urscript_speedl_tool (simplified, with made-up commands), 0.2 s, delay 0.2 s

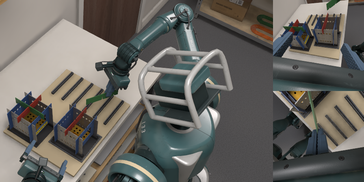R 44 1207 949, -26 96 -14, -47 0 88, 1. L -139 1145 630, 15 38 91, 86 41 -31, 110. Base. Camera 1416, 10 78 62, 99 -13 0

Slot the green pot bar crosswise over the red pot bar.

right: speedl(in_tool([0.090, -0.058, 0.010, -0.24, 0.02, 0.64]), a=5)
right: rq_move(255)
left: speedl(in_tool([0.000, 0.000, 0.000, 0.00, 0.00, 0.00]), a=5)
left: rq_move(0)
set_base([0.000, 0.000, 0.00])
